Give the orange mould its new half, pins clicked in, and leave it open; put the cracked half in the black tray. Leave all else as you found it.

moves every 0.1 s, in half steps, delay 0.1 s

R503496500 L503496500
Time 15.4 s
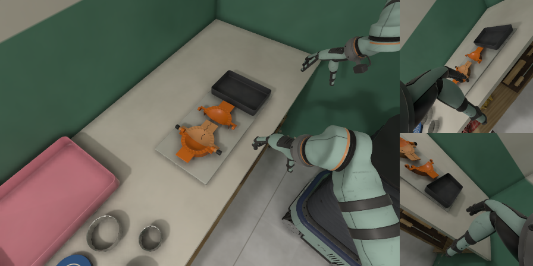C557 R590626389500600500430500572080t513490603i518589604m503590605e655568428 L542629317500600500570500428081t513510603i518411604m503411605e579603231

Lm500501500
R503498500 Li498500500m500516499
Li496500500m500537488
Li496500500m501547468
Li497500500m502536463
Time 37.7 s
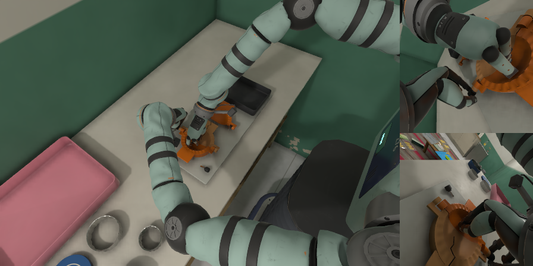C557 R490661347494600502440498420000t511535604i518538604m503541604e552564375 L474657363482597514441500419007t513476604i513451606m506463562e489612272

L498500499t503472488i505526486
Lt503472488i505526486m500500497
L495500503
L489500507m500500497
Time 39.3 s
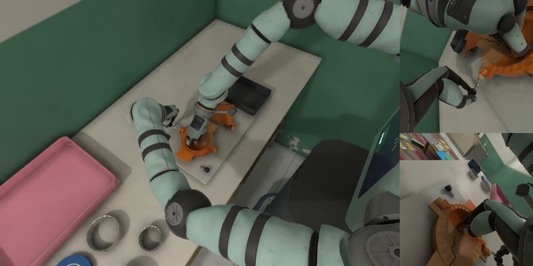C557 R490661347495600502440498420000t511535604i518538604m503541604e552563375 L466656365482597514441500419004t513474604i514452605m506462553e490609277

R503464500 L475476432t502485495i501514494
R505462497t503510497 L484478436t503487496i499513495
R507472498499502502500i499496498 L493484451i501512495
R506484505499510502500t502500500i500505501m500507501 L498492473t503488496i502512496
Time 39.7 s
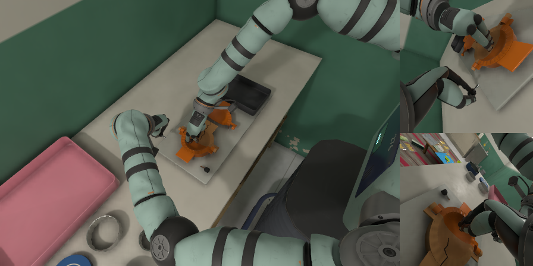C557 R490655347494600502440498420000t511536604i518539604m503542605e553558375 L461652351482597514441501419005t512474604i513451605m506462552e485609264

R507494511498520499500t502481502i501522503m499522502 Li502511496
R508498512498528499500t502471501i502535502m499531501 Lt502489497
R513496513498534499500t502469500i500533500m500524500 L502498501
R513494513498538499500m501516499
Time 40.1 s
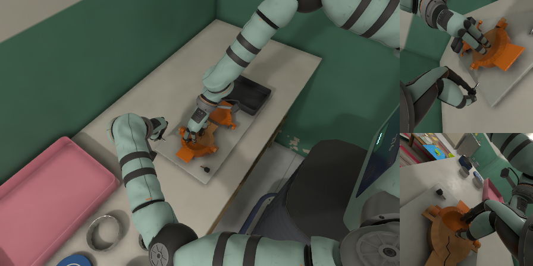C557 R492654349495600502428498431034t512517606i519562609m502565607e555556378 L460652350482597514441501419005t513474604i513451605m506462552e485609261

R513494513498538499500t500490499
R513496513497536500500i499504499
R513496513499536502500 Lt502489497i501510497
R512498514500536500500
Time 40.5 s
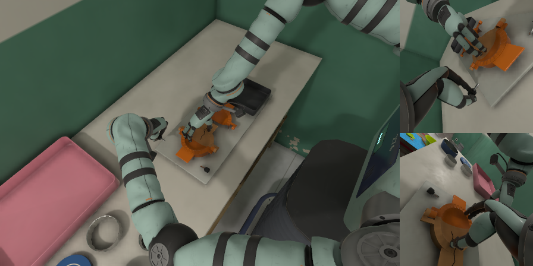C557 R494653352496600502411497454061t513502605i518576606m503576606e560556385 L460651349482597514441501419005t513474604i514451605m506462552e485608261

R513496513498536499500m500501500
R513496513498536499500
R513496513500536500500
R513496513500536500500
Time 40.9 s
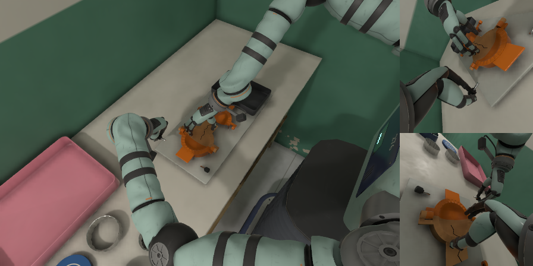C557 R496652355497600502402498481062t512502605i518577606m503577606e564560392 L460652350482597514441501419005t514474604i513450606m506462552e485608261

R511494512497538500500
R511496512497538500500
R513496513498536499500
R513496513498536499500
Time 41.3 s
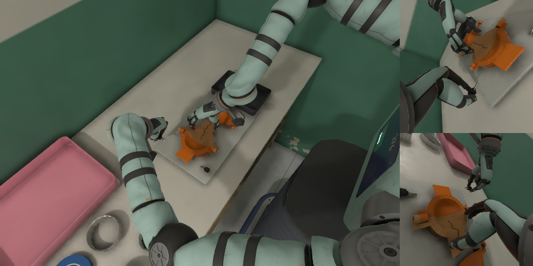C557 R498652358498600501400498506062t512502605i518577606m503577606e565562394 L460652350482597514441501419005t514474604i513450606m506462552e485608261

R510494513500536500500
R511494512500536500500
R511496512498536499500
R513496513498536499500
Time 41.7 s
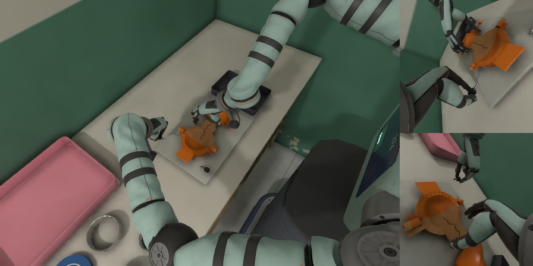C557 R500651361499600500407499536062t512502605i518577606m503577606e565561394 L460652350482597514441501419005t514474604i513450606m506462552e485608261

R512494514501536498500
R510496510501528498500
R506496505500518500500
R503496502500510500500
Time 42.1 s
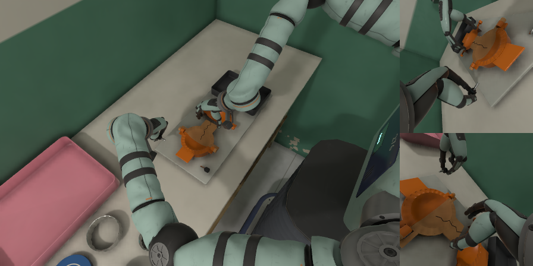C557 R502651363499600500418500557062t512502605i518577606m503577606e563561392 L460652350482597514441501419005t514474604i513450606m506462552e485608261

hold
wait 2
Lt500490497i502511496
hold
hold
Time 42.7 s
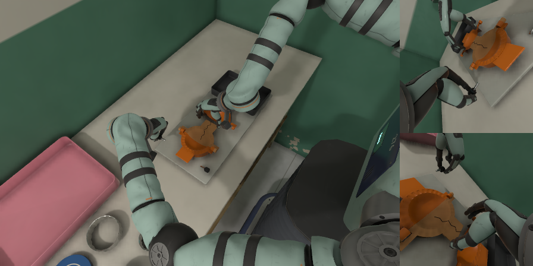C557 R502651364500600500420500559062t512502605i518577606m503577606e563561391 L460652350482597514441501419005t513474604i513450606m506462552e485608261

hold
hold
L504494498
L507494498
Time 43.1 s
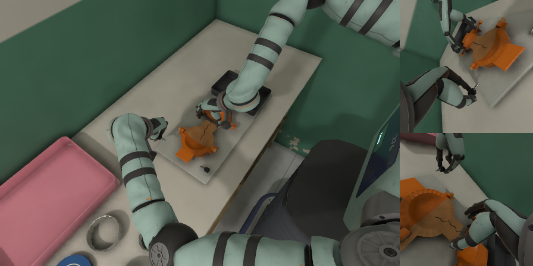C557 R502651364500600500420500559062t512502605i518577606m503577606e563561391 L460652350482597514441501419005t513474604i513451606m506462552e485608261

hold
hold
hold
R504516501
R506532499
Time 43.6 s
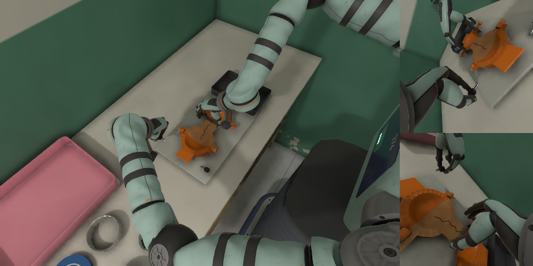C557 R502651363500600500420500559062t512502605i518577606m503577606e563561391 L461651349482597514441501419005t513474604i513451606m506462552e485609261

R504534498
R501526498
R503514500
R503502500500500500500
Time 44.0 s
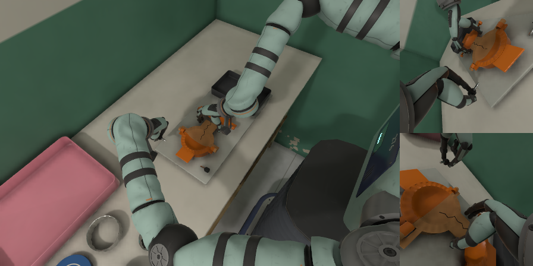C557 R502657363500600500420500559062t512502605i518577606m503577606e562566390 L461651349482597514441501419005t513474604i513451606m506462552e485609261

hold
Rt500502500i500498500m500497500
Rt500504500i500496500m500495500
Rt500504500i500496500
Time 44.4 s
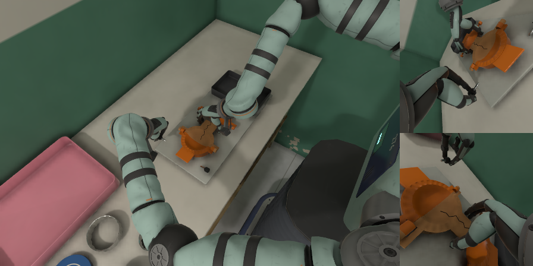C557 R502659363500600500420500559061t512502605i518577606m503576606e561567390 L461651349482597514441501419005t513474604i513451606m506462552e485608261

Rt500504500i500496500m500495500
Rt500504500i500496500m500495500
Rt500504500i500496500m500495500
Rt500504500i500496500m500499500
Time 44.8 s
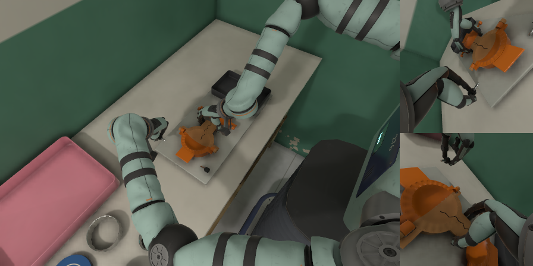C557 R502659363500600500420500559051t513507605i518572606m503570606e561567390 L461651349482597514441501419005t513474604i513451606m506462552e485609261

Rt500499500i500495500
Rt500501500i500500499m500499500
Ri500501500
R504498501i500501500
R509498507
R513496516
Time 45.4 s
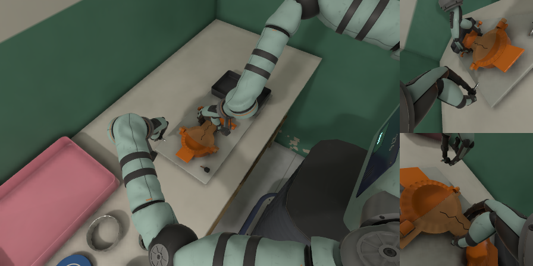C557 R502659363500600500420500559050t513507605i518570605m503569606e561567390 L461651349482597514441501419005t513474604i513451606m506462552e485609261

R516496518
R516498518m500499499
hold
R505496504
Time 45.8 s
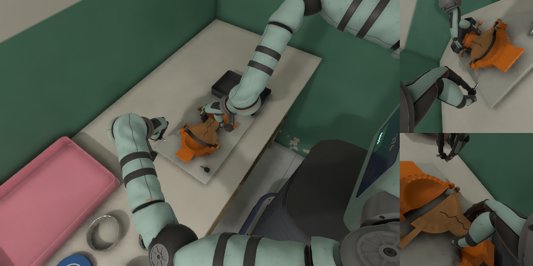C557 R505659366500600500420500559050t513507605i518570605m503569606e564566393 L461651349482597514441501419005t513474604i513451606m506462552e485609261

Rm500499500
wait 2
Rt500506500i500497500m500497500
R503494500t501513499i500492499m500495499
R503472500t501521498i500487499m500493499
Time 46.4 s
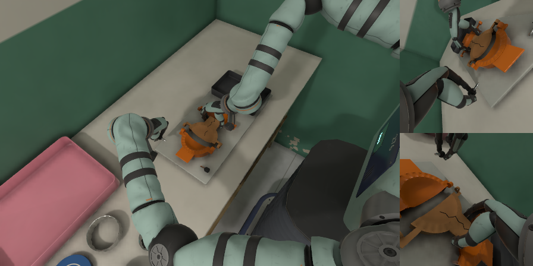C557 R505658368500600500420500559049t513507605i518570605m503569605e564566394 L461651349482597514441501419005t513474604i513451606m506462552e485609261

R503448502t501521497m500492498
R506432505t501522496i499486498m500491498
R513426513
R532448541m500491499
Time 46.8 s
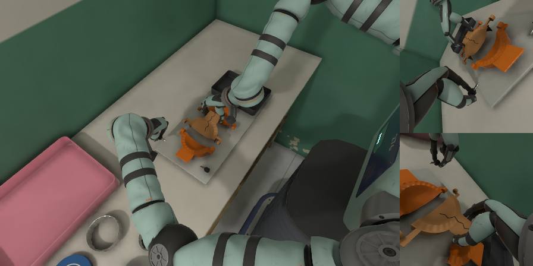C557 R506649368500600500420500559045t513510605i518568605m503568605e567558395 L461651349482597514441501419005t513474604i513451606m506462552e485609261

R555476569
R565494585
R567500589500502500500
R568502588
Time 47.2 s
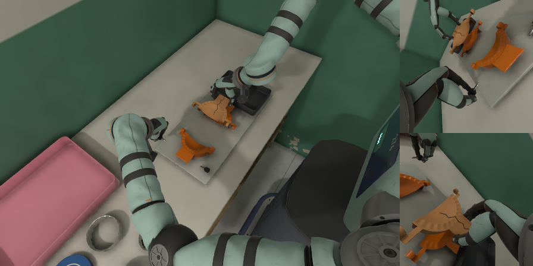C557 R514642379500600500420500559044t513510604i517567605m503567605e580552404 L461651349482597514441501419005t513474604i513451606m506462552e485609261

R567500586
R567500586
R565502582500502497500
R555500569e573510520
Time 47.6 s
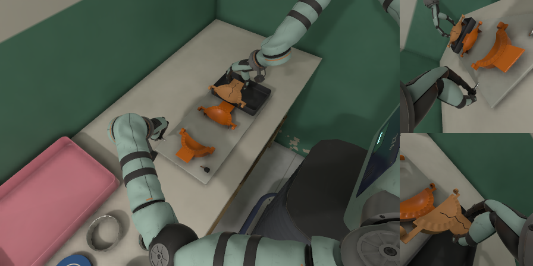C557 R530643401499600500420499560044t513511604i517567605m503567605e600551414 L461651349482597514441501419005t513474604i513451606m506462552e485609261

R540498552500502500500
R522498527t500520497i500487498
hold
R501498498
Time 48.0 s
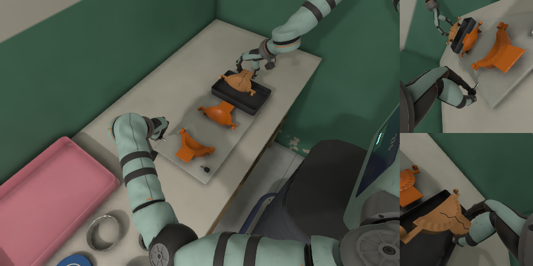C557 R539644413500600499421500561044t513511604i517567605m503567605e612553417 L461651350482597514441500419005t513474604i513451606m506462552e484609261

hold
hold
R501496498
hold
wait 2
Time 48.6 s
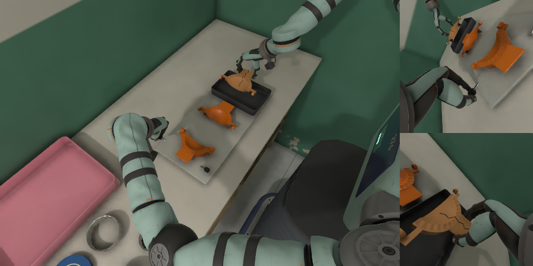C557 R538644413500600500421500561044t512510604i517567605m503567605e612553417 L461651350482597514441500419005t513474604i513451606m506462552e484609261

hold
hold
R500496497
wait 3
R503522490
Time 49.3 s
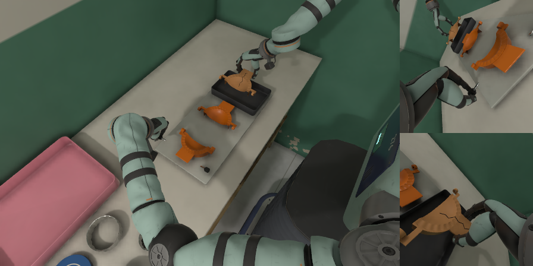C557 R538644413500600500421500561044t512510604i517567605m503567605e612553417 L461651350482597514441500419005t513474604i513451606m506462552e484609261

R502548484500502500500
R502552488
R502544494e489546507
R499532494e516560512
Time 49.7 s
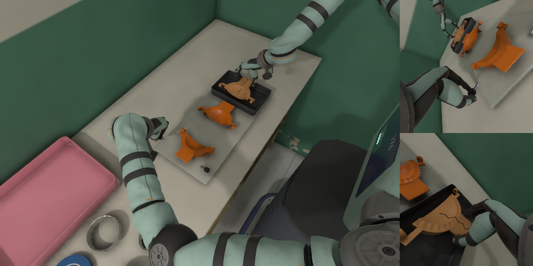C557 R538652411500600500421501562044t512510604i517567605m503567605e609559417 L461651350482597514441500419005t513474604i513451606m506462552e484609261

R502516497t500515498i500490499m501494499e536568513
R504504501t500505500i500497500m500498500e529544508
Rt500499500i500501500m500501500 Lt502490497
Rt500499500i500501500
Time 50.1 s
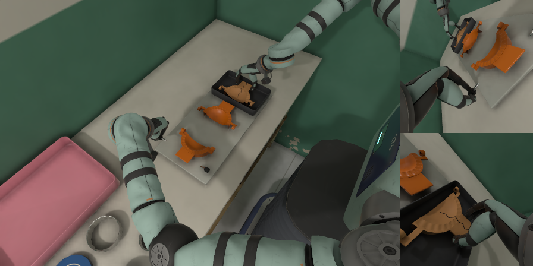C557 R539657410500600500421501562045t512509605i517567605m503568606e613570420 L461651350482597514441500419005t513474604i513451606m506462552e485609261

Rt500499500i500502500m500502500
Rt500499500i500502500m500502500
Rt500496500i500506500m500506500
Rt501493500i500508500m500507500 L501496498
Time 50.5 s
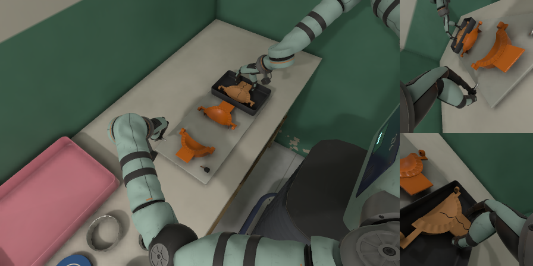C557 R538657410500600500421500562050t512507605i517570605m503570606e614570420 L461651350482597514441500419005t514474604i513451606m506462552e485609261

Rt501495500i500506500
hold
hold
hold
R501478498
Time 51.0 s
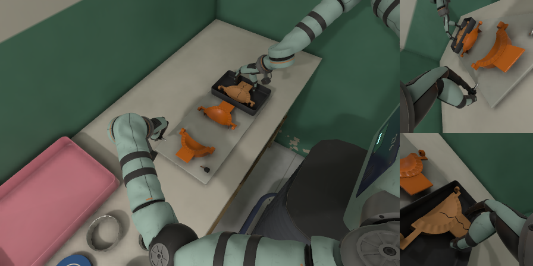C557 R538657410500600500421500562062t513502605i518577605m503576606e614570420 L461651350482597514441500419005t514474604i513451606m506462552e485609261

R501458496
R489454481
R473458463
R458476444500502500500
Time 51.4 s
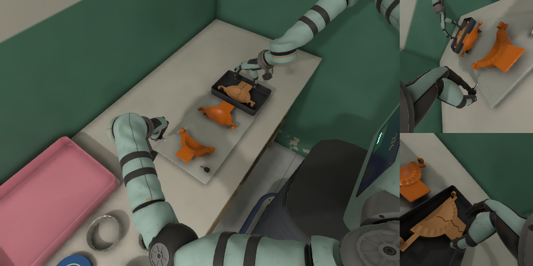C557 R537651409500600500421500562062t513502605i517577605m503576606e614566419 L461651350482597514441500419005t514474604i513451606m506462552e485609261

R446496429
R441504423
R445504425
R458502441
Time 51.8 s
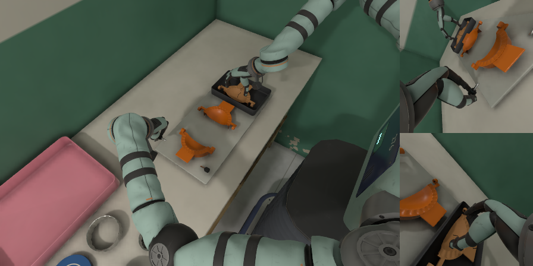C557 R528649397500600500422500562062t513502605i517577605m503576606e599568417 L461651350482597514441500419005t514474604i513451606m506462552e485609261

R471500459
R486498479
hold
hold
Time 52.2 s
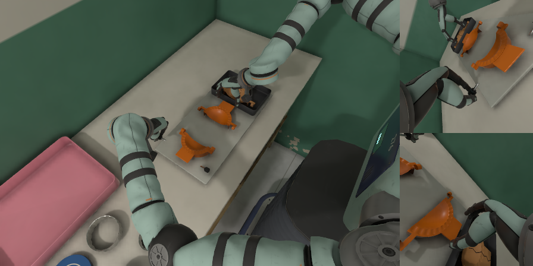C557 R519650386500600500422500563062t513502605i517577605m503576606e589570413 L461651349482597514441501419005t514474604i513451606m506462552e485609261

hold
hold
R501496498
hold
R501508498t500501500i500499500
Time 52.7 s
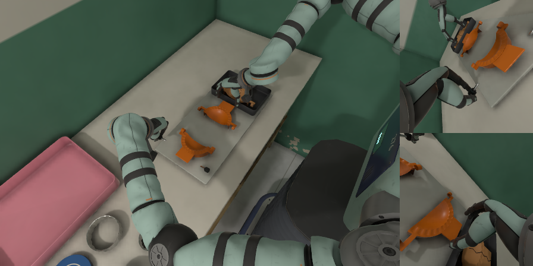C557 R519650386500600500422500562062t513502605i517577605m503576606e589570413 L461651349482597514441500419005t514474604i513451606m506462552e485609261

R498528499502496501500
R498536499502494501500
R500534500500496500500m500499500e489518494 Lt500490497
R500524500t500501500e483502492
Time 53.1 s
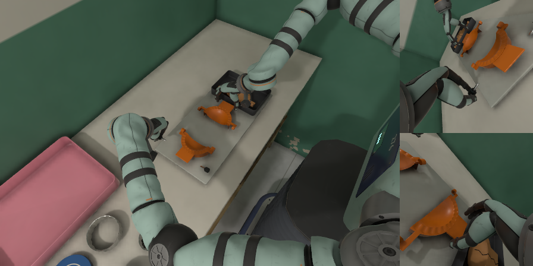C557 R519656386500600500420500560061t513502605i517576605m503576606e588573412 L461651349482597514441500419005t514474604i513451606m506462552e485609261

Ri500499500e489500494
hold
R503496500
Rt500505500i500495500m500495500
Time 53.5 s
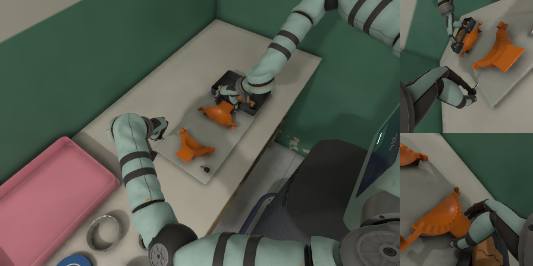C557 R518658386500600500420500560060t513503605i517575605m503576606e586573411 L461651349482597514441501419005t513474604i513451606m506462552e485608261

hold
Ri500495500m500495500
Rt500504500i500495500m500495500
Rt500504500i500495500m500495500
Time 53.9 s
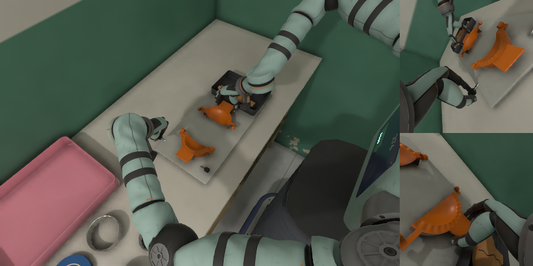C557 R518658386500600500420500560051t513507605i517570605m503571606e586574411 L461651349482597514441500419005t513474604i513451606m506462552e485609261

Rt499500500i501500500m500499500
Rt500501500
hold
R496496492
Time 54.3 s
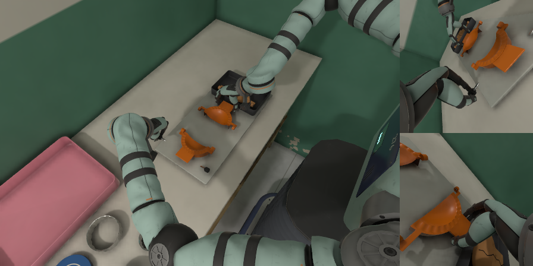C557 R518658386500600500420500560050t513507605i518570605m503569606e586573411 L461651349482597514441500419005t513474604i513451606m506462552e485608261

R488496480i499499500
R478498467
R470498458500498500500
R466496453i500499500
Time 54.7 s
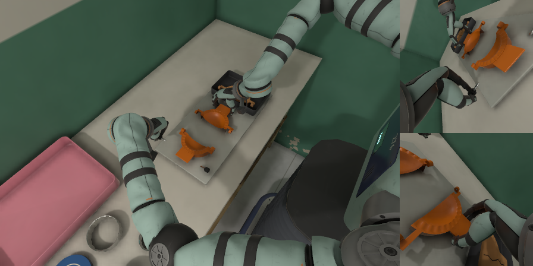C557 R515658381500600500420500560050t513507605i517570605m503570606e582574409 L461651349482597514441500419005t513474604i513451606m506462552e485608261

R465496451
R470498458
R479496468
R488496480502498501500
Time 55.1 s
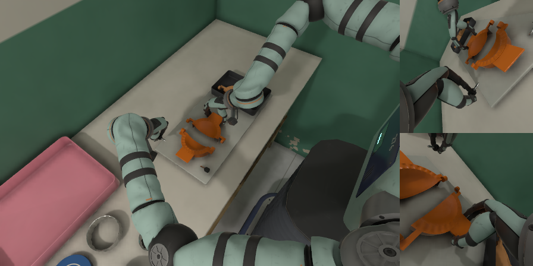C557 R507658371500600500420500559050t513507605i518570605m503570606e573576403 L460651349482597514441501419005t513474604i513451606m506462552e485608261

hold
hold
hold
hold
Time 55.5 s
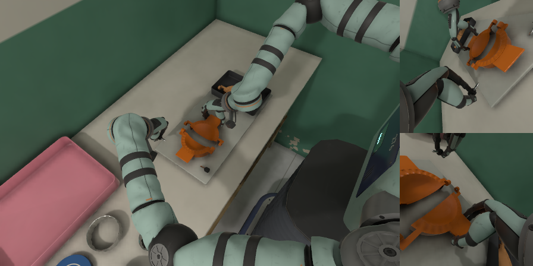C557 R506658370500600501419499559050t513507605i518570605m503570606e571576401 L461651349482597514441501419005t513474604i513451606m506462552e485608261

hold
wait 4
R495498493500498500500
R487498487500496500500
R487496487500494500500
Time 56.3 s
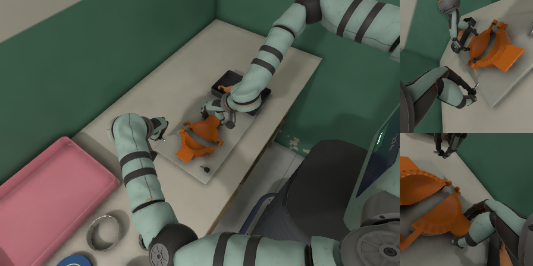C557 R505658369500600501419500558050t513507605i518570605m503570606e570576400 L461651349482597514441501419005t513474604i513451606m506462552e485608261

R490496490500494500500
R498496493m500499499
R505496494
R505498494499502502500
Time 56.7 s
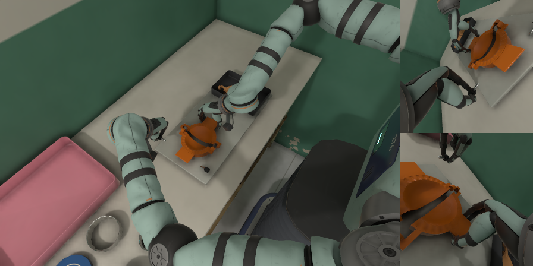C557 R503658367500600501417500555050t513507605i518570605m503570605e569576399 L460651349482597514441501419005t513474604i513451606m506462552e485608261

R503498492500504500500
R502496491500504500500
R499496492500504500500
R499498492500504500500
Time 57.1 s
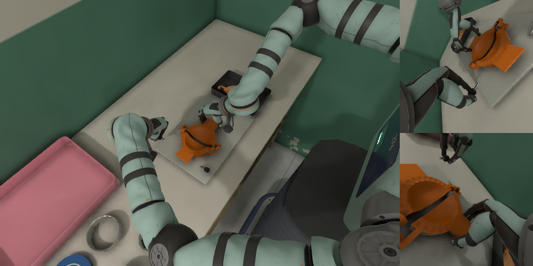C557 R503658365500600500418500557050t513507605i518570605m503569605e568576398 L461651349482597514441501419005t513474604i513451606m506462552e485608261

R497498490500504500500e487496487
R496496492500504500500t499502500e486490486
R499496494e489492488
R499498494e493496492
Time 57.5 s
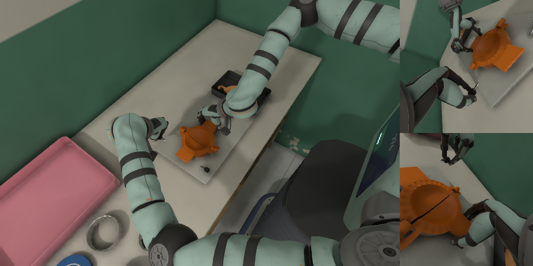C557 R502658364500600500420500560050t513507605i518570605m503569605e566575396 L461651349482597514441501419005t513474604i513451606m506462552e485609261

Rt500501500
R501496498
hold
hold
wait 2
